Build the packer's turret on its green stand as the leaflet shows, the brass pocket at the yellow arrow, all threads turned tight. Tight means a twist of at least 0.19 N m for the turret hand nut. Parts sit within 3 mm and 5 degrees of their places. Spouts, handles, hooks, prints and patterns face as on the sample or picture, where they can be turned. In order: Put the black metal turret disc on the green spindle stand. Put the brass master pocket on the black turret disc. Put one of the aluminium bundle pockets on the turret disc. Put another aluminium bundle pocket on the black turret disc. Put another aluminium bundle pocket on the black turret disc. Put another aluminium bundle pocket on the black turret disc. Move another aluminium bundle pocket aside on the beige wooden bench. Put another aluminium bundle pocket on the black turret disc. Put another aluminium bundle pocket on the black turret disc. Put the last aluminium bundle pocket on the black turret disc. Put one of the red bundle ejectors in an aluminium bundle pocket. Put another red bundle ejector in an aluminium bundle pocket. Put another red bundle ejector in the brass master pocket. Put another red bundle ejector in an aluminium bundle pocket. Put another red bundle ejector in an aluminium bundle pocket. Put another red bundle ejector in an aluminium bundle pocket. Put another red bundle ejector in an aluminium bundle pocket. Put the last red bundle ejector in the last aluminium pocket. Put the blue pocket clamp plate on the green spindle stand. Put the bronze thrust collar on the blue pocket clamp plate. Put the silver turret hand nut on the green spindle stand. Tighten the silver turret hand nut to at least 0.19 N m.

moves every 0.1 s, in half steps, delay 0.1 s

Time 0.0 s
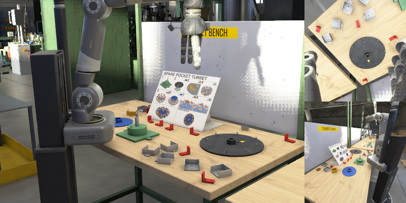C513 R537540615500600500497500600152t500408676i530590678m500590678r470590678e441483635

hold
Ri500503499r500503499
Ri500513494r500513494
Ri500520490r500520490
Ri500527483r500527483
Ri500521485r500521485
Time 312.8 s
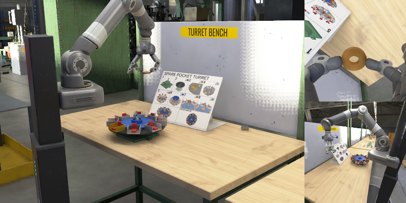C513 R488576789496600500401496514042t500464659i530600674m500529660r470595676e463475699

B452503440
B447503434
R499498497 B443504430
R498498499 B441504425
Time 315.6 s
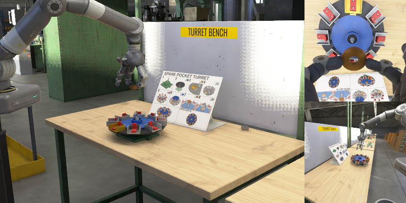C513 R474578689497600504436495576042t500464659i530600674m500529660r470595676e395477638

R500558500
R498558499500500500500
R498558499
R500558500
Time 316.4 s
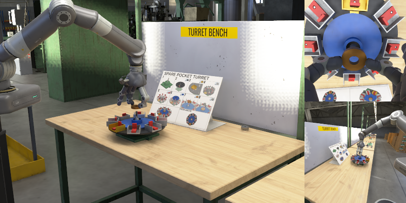C513 R474604689496600504436494576042t500464659i530600674m500529660r470595676e404488638

R498506499
hold
hold
hold
hold
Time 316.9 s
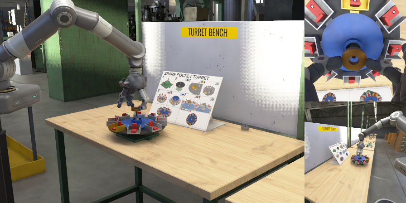C513 R474606689496600504435494576042t500464659i530600674m500529660r470595676e405489638

hold
R500512500
R500524500
R500530500
R500528500
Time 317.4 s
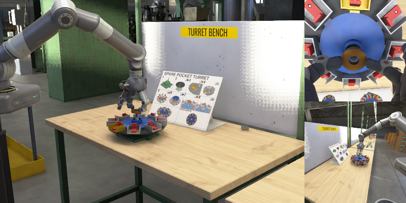C513 R474609689496600504435494576042t500464659i530600674m500529660r470595676e406490638

R498520499
R500512500
R500506500
hold
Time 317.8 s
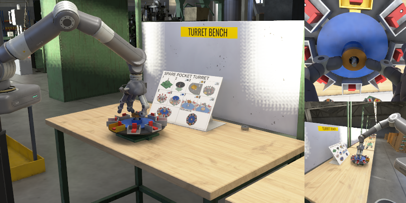C513 R474613689496600504436494576042t500464659i530600674m500529660r470595676e407492638

hold
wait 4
R500500500
R500504500
R500508500
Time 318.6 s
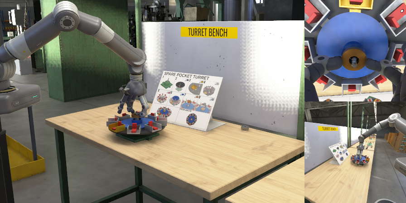C513 R474614689496600504435494576042t500464659i530600674m500529660r470595676e408493638

R500510500
R500510500
R500510500
R500506500
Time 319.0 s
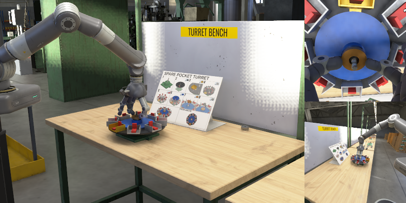C513 R474616689496600504435494576042t500464659i530600674m500529660r470595676e408494638

hold
hold
R498500499t500506497i500499500m500492497
Rt500502499m500498499
Rt500499502i500501500m500501500
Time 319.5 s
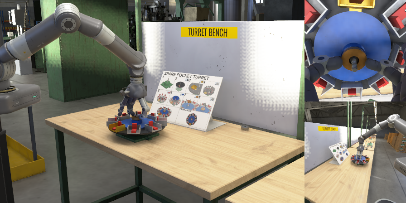C513 R474617689496600504435494576042t500464659i530600675m500529660r470595676e409494638

R500498500t500498504m500502500
Rt500497505m500504500
Rt500498501i500510493m500506502r500513493
Rt500500498i500516489r500517491
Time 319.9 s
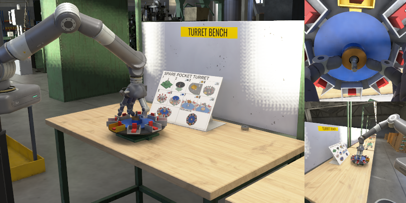C513 R474617689496600504435494576046t500462662i530601674m500531660r470595676e409494638

Ri500517488r500520487
Ri500514490r500515489
R500492500i500509493r500512490
R500482500i500505495r500508493
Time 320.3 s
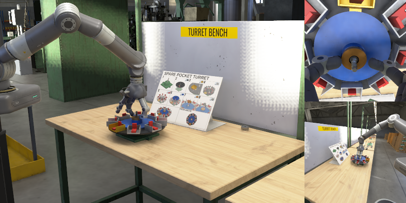C513 R474617689496600504435494576050t500462660i530619662m500536662r470616664e409494638

R498464499r500505496
R498454499502500501500i500502498
R500462500
R501480498
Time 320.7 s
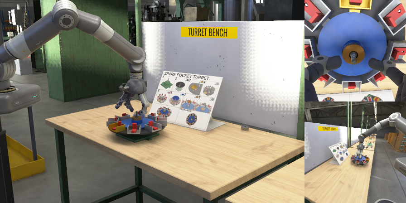C513 R474610689496600505435494576050t500462660i530620661m500536662r470624657e406491638

R500494500
hold
hold
Ri500503497
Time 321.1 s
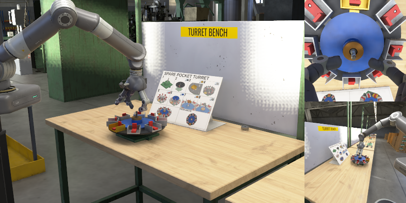C513 R474607689496600505435494576050t500462660i530623659m500536662r470624657e405490638

Rt500499501m500501501
Rt500492508m500508507
Rt500475516m500526515
Rt500460516m500539515
Rt500456508m500542508
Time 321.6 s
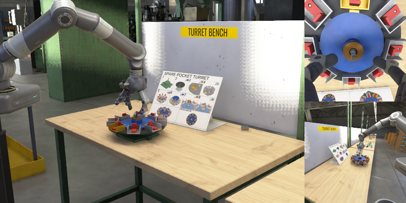C513 R474607689496600505435494576084t500446672i530622659m500554675r470624657e405490638

Rm500527501
Rt500484497m500513498
Rm500504499
hold
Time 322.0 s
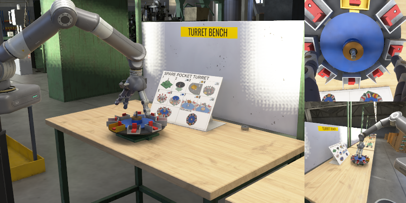C513 R474607689496600505435494576152t500409676i530622659m500589678r470624657e405490638

R500496500t500503500i500502498m500495500
R502484505t500512500m500487500
R508472515500496500500m500488500
R519472538500484500500t500510499i500503497m500489499
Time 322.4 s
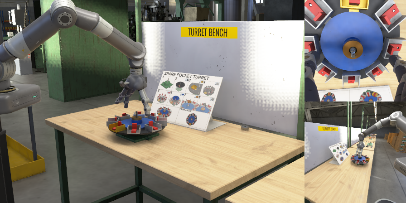C513 R474605690496600505435494576141t500416677i530621660m500580678r470624657e405489638

R528478556500474500500t500507500m500489500
R529486563498472499500t500507500m500488500
R525492554498474499500t500507500m500488500
R517506535500484500500t500507499m500488500
